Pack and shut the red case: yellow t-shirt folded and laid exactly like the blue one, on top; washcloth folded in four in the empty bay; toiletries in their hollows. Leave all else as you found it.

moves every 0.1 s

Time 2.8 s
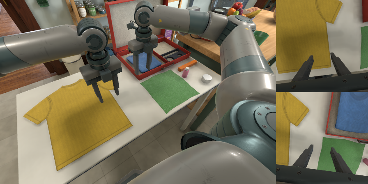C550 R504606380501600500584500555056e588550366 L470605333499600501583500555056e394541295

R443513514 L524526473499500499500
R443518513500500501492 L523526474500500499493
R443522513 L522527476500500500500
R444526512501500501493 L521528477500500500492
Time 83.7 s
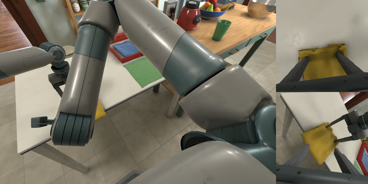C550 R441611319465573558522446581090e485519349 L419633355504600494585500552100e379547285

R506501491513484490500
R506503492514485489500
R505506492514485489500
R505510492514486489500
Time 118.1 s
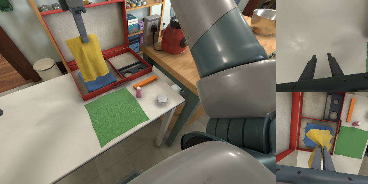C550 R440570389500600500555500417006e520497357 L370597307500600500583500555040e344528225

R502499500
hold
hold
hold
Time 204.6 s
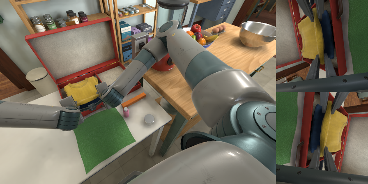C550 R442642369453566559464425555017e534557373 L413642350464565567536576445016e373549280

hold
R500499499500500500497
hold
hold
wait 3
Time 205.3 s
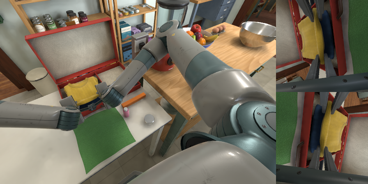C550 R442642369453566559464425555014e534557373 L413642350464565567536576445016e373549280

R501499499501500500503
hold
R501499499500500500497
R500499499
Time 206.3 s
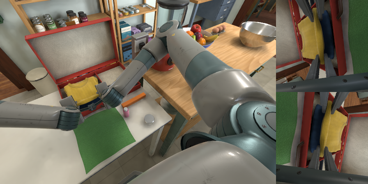C550 R442642369453566559464425555017e534557373 L413642350464565567536576445016e373549280

hold
R501499499500500500497
hold
hold
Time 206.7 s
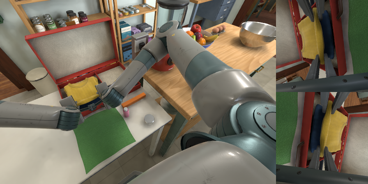C550 R442642369453565559464425555014e534557373 L413642350464565567536576445016e373549280

hold
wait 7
R500499499500500500512 L501499498500500500510
R500498499501500501500 L501499498501500500500
R500497498 L501498498502500501500
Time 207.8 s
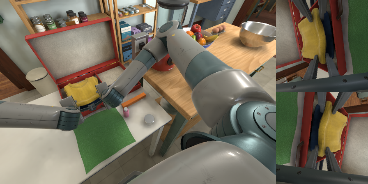C550 R442642369453565559464424554026e534557373 L414642350464565567536576446026e373549280

R502496496502500501500 L502497496
R504495493 L504495493
R507493488 L507493489
R509491485500500500500 L510490485
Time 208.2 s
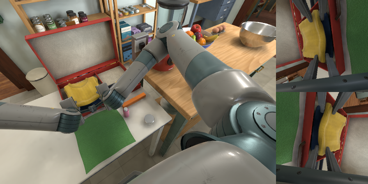C550 R444640367452564560464423553026e534558373 L415640348464564568536577447026e373550280

R512487482499500500500 L511487482499500500500
R513484480498500499500e502490501 L513484480498500499500e501488501
R514480480e502486501 L512480479e501484500
R513477481497500498500 L512477480497500498500
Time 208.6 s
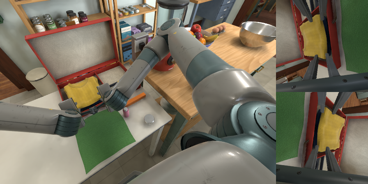C550 R448635361453565559464424555026e535555373 L419635342464565567536576445026e373547280

R512476484495500496500 L510476482495500496500
R510475487492500495500 L507475485492500494500
R509475490490499493500 L505474488490501493500
R508474492489499493500 L504474489489501492500
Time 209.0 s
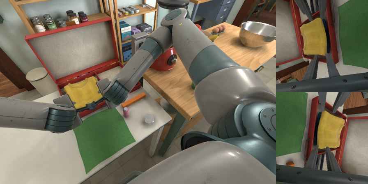C550 R451628358456573553460431561026e537548374 L421628338469573561540568439026e371539277

R507472494488499493500 L502473491489501492500
R506472495488500494500 L501473492490501492500e491465481
R504479497491500495500 L500479495493500494500
L500487497496500496500
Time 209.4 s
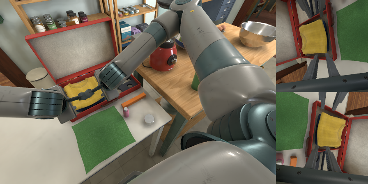C550 R452620357461581544455442568026e542537374 L421621336475581553545559432026e368528272

hold
L500498499
hold
hold
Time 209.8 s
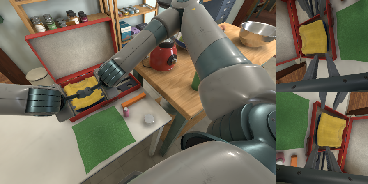C550 R453620356462582543455443568026e543535373 L421620336476582553545557432026e368527271

R506500489497500497503e497494499 L505501489496500498503
R511502480494501494507e494491499 L510502479492500496507
R515504473491501491500e493489499 L513504471488499494500
R517505470489501490503e492491498 L514505469487499494503
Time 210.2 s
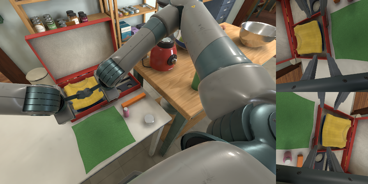C550 R455621352466586539453449571033e542533373 L423621331479586547547551428033e367525270

R517506471489501490500 L514507469486499494500
R517507472488501490504 L514508470486499494504
R516509473488501490500 L514509472486499493500
R515509474489501490500 L513509473486499493500
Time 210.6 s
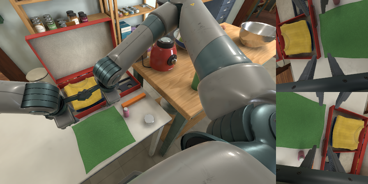C550 R461624343477594526448465578040e540531373 L428624321485594532552535422040e367525270

R514510475490501490500 L512510474487499494500
R514511476491500491500 L512511475489500494500
R513512478491500492500 L512512476490500495500
R513513479492500493500 L512513477491500495500
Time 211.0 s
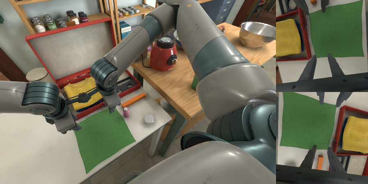C550 R465627335486598517446478581040e537532373 L432628313491598520554522418040e367527270

R513514480492501494500 L512515479491500495500
R512516480492500494500e494509500 L512516480491500495500
R512518481492500493500 L511517480491500495500
R511519482492500493500 L510518481491500496500e500514504
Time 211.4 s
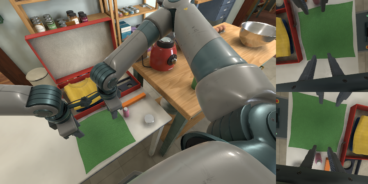C550 R469632329493599508445489583040e535534373 L435632307496599510555511417040e366531271

R511519482492500493500 L509519482491500496500e500515504
R510518484493500494500 L509519484491500496500e501515505
R507514489495500495500 L507515488
L504508493496500498500
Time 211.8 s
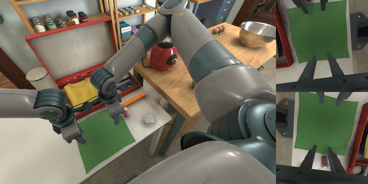C550 R471638325500600501445499583040e533539373 L438638303499600501555501416040e367535272

hold
R501500498 L501500498
hold
hold
R501514499 L500514500
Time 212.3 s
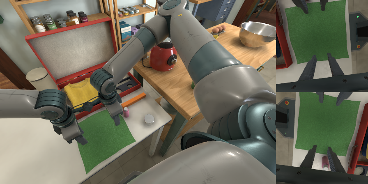C550 R472639325500600500445500583040e533539373 L438639302500600500555500416040e367536272

R501529500 L500529500
R501537500 L500537500
R500534501 L500534500
R500526499 L501526500
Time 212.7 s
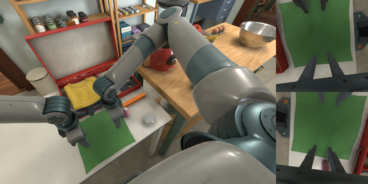C550 R472648325501600500445500583040e532547373 L438648303500600500555500416040e367543274

R500519499 L501519499
R500512499 L501513499
R501508499 L500508499
L500504499
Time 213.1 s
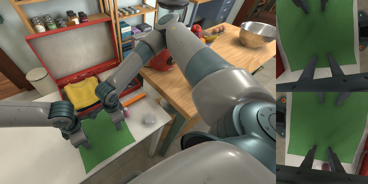C550 R472653325501600500445500583040e531551373 L438654303500600500555500416040e368548275

hold
hold
R500501499500500500493 L500502500500500500492
hold
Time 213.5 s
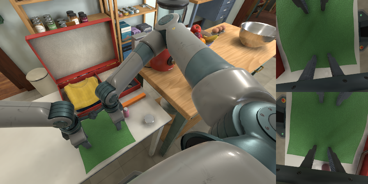C549 R472654325500600500445500583040e531551373 L438654303500600500555500416040e367548275

hold
hold
R500501500500500500494 L500502499500500500495
hold
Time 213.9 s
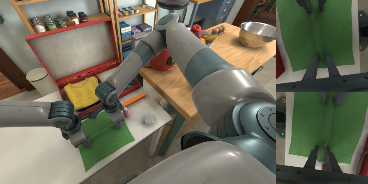C549 R472654325500600500445500583027e531551374 L438654303500600500555500416028e367548275

R500501500500500500493 L500502499500500500493
hold
R501501499500500500494 L500502499500500500494
hold
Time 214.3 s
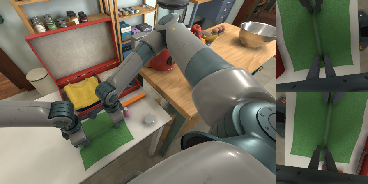C549 R471654325500600500445500583015e531551374 L438654303500600500555500416015e367548275

R501501499500501500495 L500502499500500500494
hold
hold
hold
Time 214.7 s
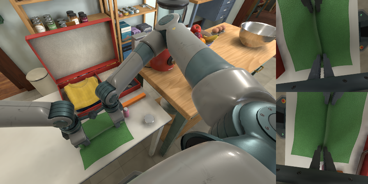C549 R472654325500600500445500584010e532551374 L438654303500600500555500416009e367548275

R500501500500500500495 L500502499500499500495
R500501500500500500495 L500502499500499500495
hold
hold
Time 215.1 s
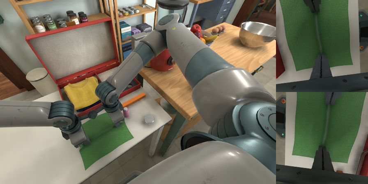C549 R472654325500600500445500584002e532551374 L438654303500600500555500417002e367548275

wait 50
R501491499 L500492498
R500481499 L500482498e499485498
R500472498 L500472497e499477497
R500467496 L500467496
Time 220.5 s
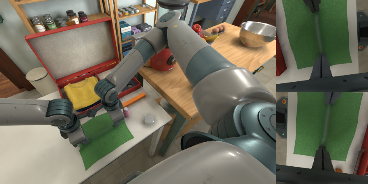C550 R472649325500600500445500584002e532548373 L438650303500600500555500417002e368544274

R500467496 L500466495
R500467495 L499467495
R499466494499500499500e498474497 L499466494499500499500
R500465492498500498500 L499466491498501499500
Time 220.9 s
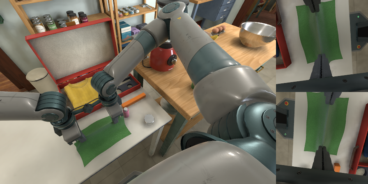C550 R471639324500600500445500584002e533541373 L437639301500600500555500417002e366537272

R500464488497500498500 L500465488497500498500
R501465485497500498500 L501465485496500498500
R502468482497499497500 L501468482496500498500
R502472480497499497500 L501472480496500498500e495481487
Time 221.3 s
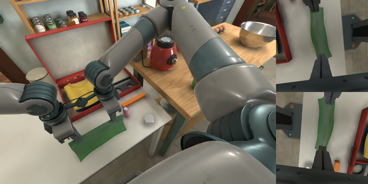C550 R471628320502600497445504584002e532533372 L437628298502600497555496417002e364529268

R503477479496500497500 L502477478496500497500
R504481477495500497500 L503481476495500497500
R507485474495500496500 L505485473495500496500
R508488471495500496500 L507488470494500497500
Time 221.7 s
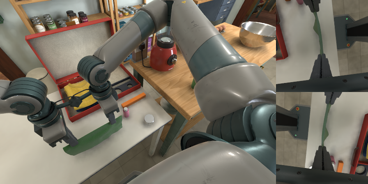C550 R472622313505600492445510583002e530529371 L438622291506600492555490417002e362525264

R509491468495500496500 L508491468494500496500
R509493468495500496500 L508493467495500497500
R508496476496500497500 L506496475496500498500
Re495499499
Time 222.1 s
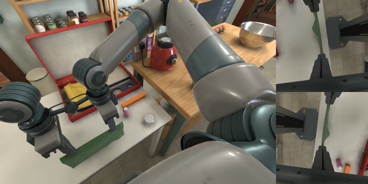C549 R475619304509599487446516582002e526528370 L441619281509599487554484418002e360525261

hold
R502500498
hold
L500499499
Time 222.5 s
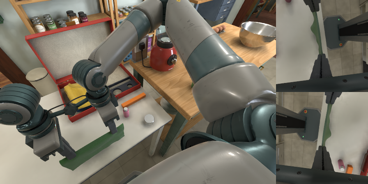C550 R475619302510598486446517582002e525528370 L441619280510599486554483418002e360525260

hold
hold
hold
hold
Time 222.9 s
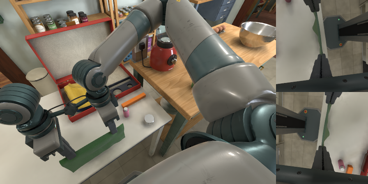C550 R475619302510598486446517582002e525528370 L441619280510599486554483418002e360525261

L500500499
hold
hold
hold
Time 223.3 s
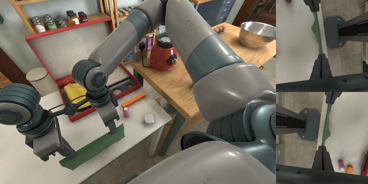C550 R475619302510598486446517582002e525528370 L441619280510599486554483418002e360525261

hold
hold
hold
hold
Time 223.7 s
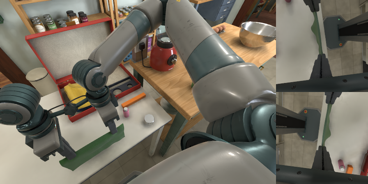C550 R475619302510598486446517582002e525528370 L441619280510599486554483418002e360525261

hold
hold
hold
hold
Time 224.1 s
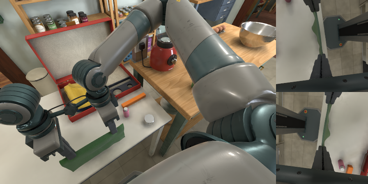C550 R475619302510598486446517582002e525528370 L441619280510599486554483418002e360525261

hold
hold
hold
hold
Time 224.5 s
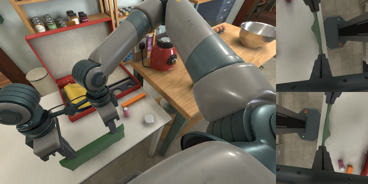C550 R475619302510598486446517582002e525528370 L441619280510599486554483418002e360525261

R501507500 L500507500500500500500
R500514501499500500500 L500514500499500499500
R500519501499500499500 L499519500
R499519503 L498519501e499514503
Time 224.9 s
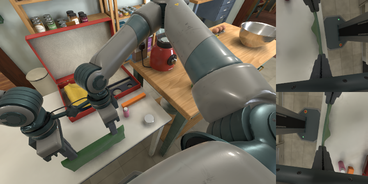C549 R475622303510598485446518582002e524531371 L441622280511598485554482418002e360528261

R498516505499500499500 L497515504498500499500
R496512508498500499500 L494512508
R493509512498500498500 L492509512497500499500
R490508516498500498500 L489508516497500499500
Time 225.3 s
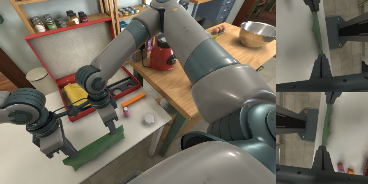C550 R473627305512598483446521582002e525535371 L439627283512598483554479419002e359531262

R488508519497500498500 L488507518497500498500
R488508519497500498500 L487508519497500498500
R488508520496500498500 L487508519497500498500
R488509519496500497500 L487509519496500498500
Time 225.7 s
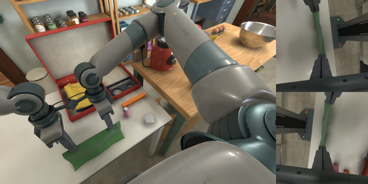C550 R469630311514597478447526581002e526538372 L435630289514597479553474419002e358534261

R488511519496500497500 L487511519496500497500
R488514519495500496500e495514500 L487514518495500496500
R488517518495500496500 L488517517494500496500
R489519517494500496500 L488519516494500496500e503519507
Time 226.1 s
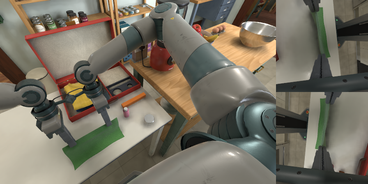C550 R465634317518595473448533579002e525542372 L431634295519595473552467421002e358539261

R490520516494500496500 L489520516493501496500
R491521516493500495500 L489521516493500496500
R491521516493500495500 L490521515493500495500
R491521515493500495500 L490521514493500495500
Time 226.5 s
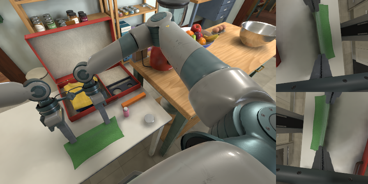C550 R462640323523591465450542576002e523549372 L428640300523591466550458424002e359545264

R491521513493500495500 L491521513493500495500
R491521513493500495500 L491521512492500495500
R492521512493500495500e484522494 L492520512492500495500
R493519511493500495500 L492519511493500496500
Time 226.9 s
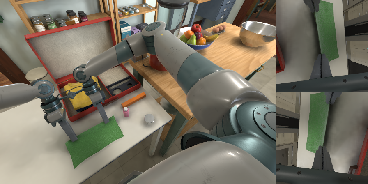C550 R459647327528586458453551572002e519557370 L425647304529586458547449428002e362554267

R496513508495500496500 L495513507495500497500
R498507504
hold
hold
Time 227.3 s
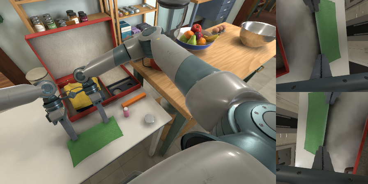C550 R458650328530584454454555570002e516560369 L424650306531584455546445430002e364558269

hold
hold
R501498500500500500512 L500499500500501500512
R500497501500500500520 L499498501500501501520
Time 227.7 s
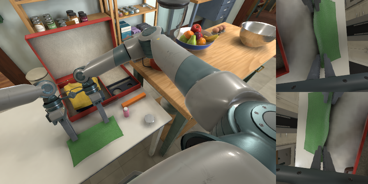C550 R458650329530584455454555570021e516560369 L424650306530584455546446430022e364558269

R499496502501500501500 L499496502501500501500
R497495504502500501500 L498494504502500502500
R495494507503500502500 L496493507503500502500
R493492510504500503500 L493492510504500503500e501490502
